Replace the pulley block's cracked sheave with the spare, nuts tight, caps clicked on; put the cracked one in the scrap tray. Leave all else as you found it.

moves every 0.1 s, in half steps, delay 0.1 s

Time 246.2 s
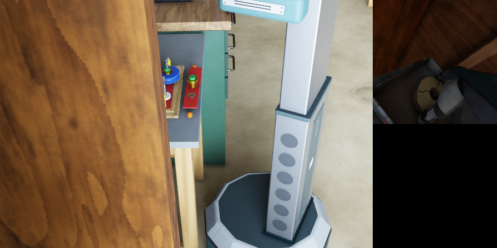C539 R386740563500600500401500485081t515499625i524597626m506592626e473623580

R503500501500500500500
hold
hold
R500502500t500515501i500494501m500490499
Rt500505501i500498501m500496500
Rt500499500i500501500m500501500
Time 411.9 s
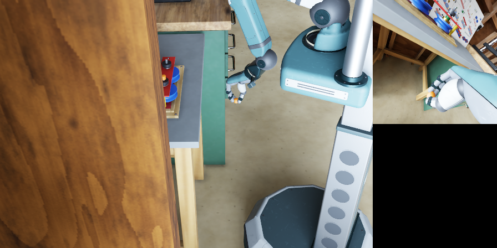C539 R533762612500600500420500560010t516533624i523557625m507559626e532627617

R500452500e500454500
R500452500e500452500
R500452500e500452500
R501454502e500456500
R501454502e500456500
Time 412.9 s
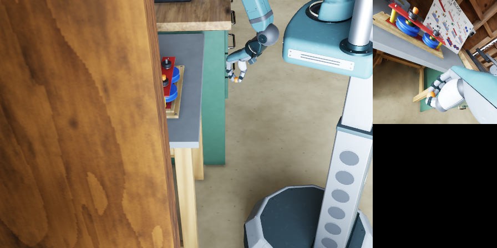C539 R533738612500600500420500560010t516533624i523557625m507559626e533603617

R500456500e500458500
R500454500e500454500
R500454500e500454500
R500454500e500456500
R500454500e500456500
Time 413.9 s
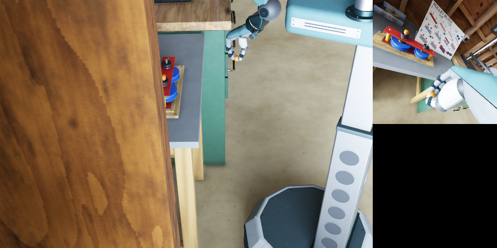C539 R533715612500600500420500560010t516533624i523557625m507559626e532580617

R500474500e499476503
R500482500t500510497i499495498m499495497
R500490500
hold
hold
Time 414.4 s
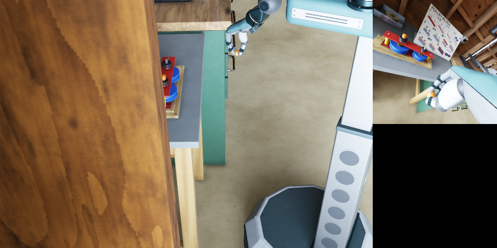C539 R533711612500600500420500560010t515533624i523557625m506559625e532576617

hold
B503500499
B513500499
B528500500
B542500501
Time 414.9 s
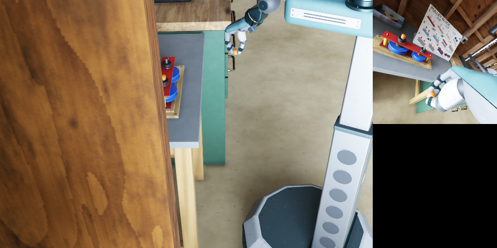C539 R529710614500600500420500560010t515533624i523557625m506559625e528576620

B553500501
B560500501
B562500500
B561500500
B555500500
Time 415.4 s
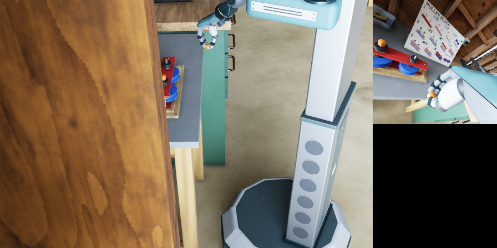C539 R502711629500600500420500560010t515533624i523557625m506559625e501576634

B545500501
B532500501
B517500500
hold
hold
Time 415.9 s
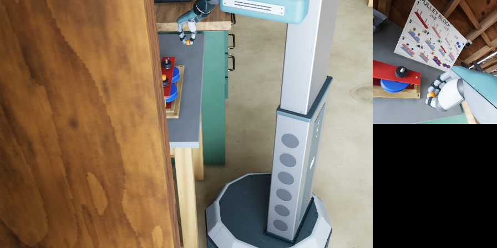C539 R489711636500600500420501560010t515533624i523557625m506559625e489576641

hold
hold
R496502500
R487502490500494500500
R475502478500488500500
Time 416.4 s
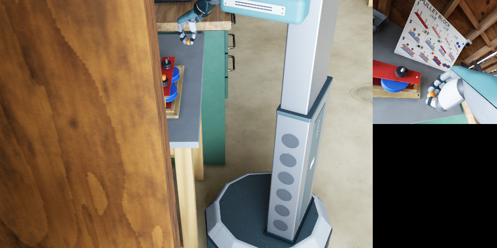C539 R489711635500600500419500559010t515533624i523557625m506559625e488576640

R458504464500482500500
R445506454500476500500
R437508449500474500500
R436508447500474500500
R444506452500478500500
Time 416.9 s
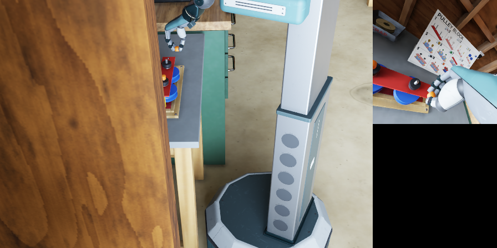C539 R475713624501600500409500541010t515533624i523557625m506559625e480575626

R457504462498484501500
R472508475498492501500
R484512487498496501500
R493508494500498500500
hold
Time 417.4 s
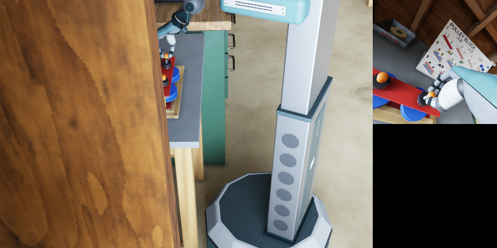C539 R468715618501600500406501534010t515533624i523557625m506559625e477576619

hold
hold
R501504497
R501508497
R499510498
R500508500
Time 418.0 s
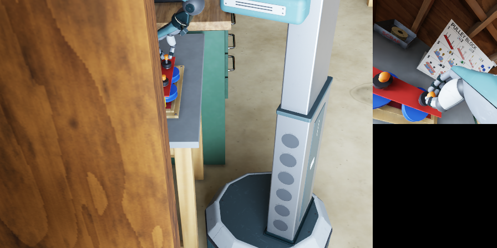C539 R469716618501600500406501533010t515533624i523557625m506559625e477578619

R500508500
R500506500
hold
R502504499500500500500i500495499m500496499
hold
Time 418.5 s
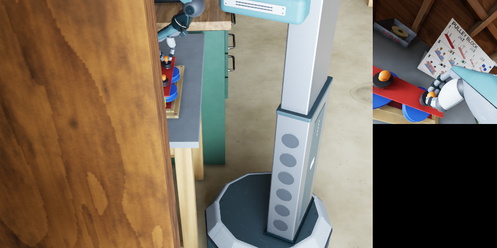C539 R468717618500600500406500533010t515533624i523557625m506559625e476579619

hold
R500500500t501512497i499494498m500494498
R498500501t502520493i498490496m499490496
Rt503524491i497488495m499487494
R496500502t503525490i497487495m499486494
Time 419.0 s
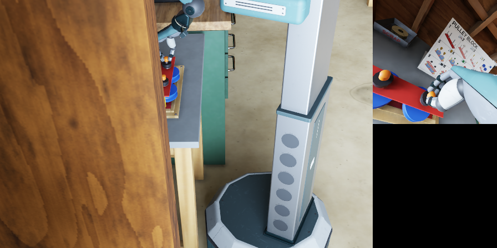C539 R468718618500600500406500533009t515534624i525556625m506559625e476579619

R498502501
R498506501
R500508500
R498508501
R498508501
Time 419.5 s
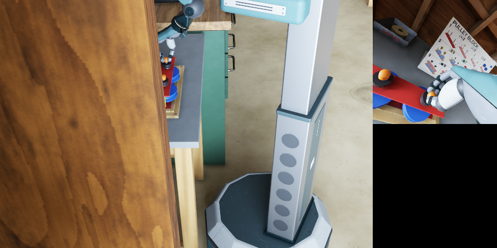C539 R468719618500600500406500533007t515535624i525555625m506559626e476581619

R498510501
hold
hold
hold
R500504500
R500500500
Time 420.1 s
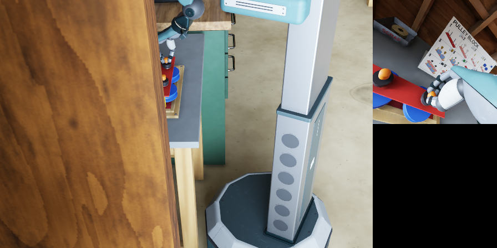C539 R468719618500600500406500533007t515534624i525555625m506558625e476581619

R497498499
R497496499
R500496500
R500496500t505525490
hold
hold
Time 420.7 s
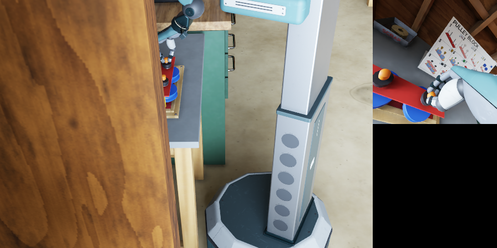C539 R468719618500600500406500533008t514534624i525555625m506559626e476581619

Rt502513496i498495498m500493497
Rt499500500i500499500m500499500
Rt500498500i500502500m500502500
Rt500497500i500504500m500504500
Rt501492499i501513499m500511499
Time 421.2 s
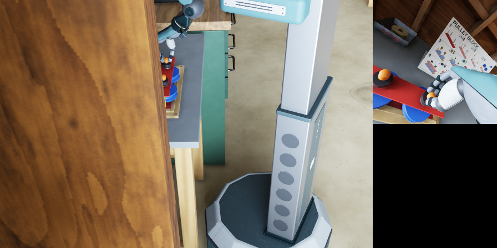C539 R468719618500600500406500533013t514531625i525556625m506560626e476580619

Rt501489499i500514500m500511499
R500500500t501494500i499510500m500507499
Rm500502500
hold
Rt500501500
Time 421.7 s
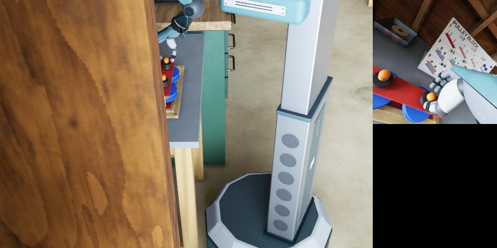C539 R468719618500600500406500533033t515523624i524571625m506571625e476580619

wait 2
R500478500t500488500i500512500m500512500
R500454500t500481500i500519500m500519500
R500426500t500484500
R500408500
R500398500m500502500
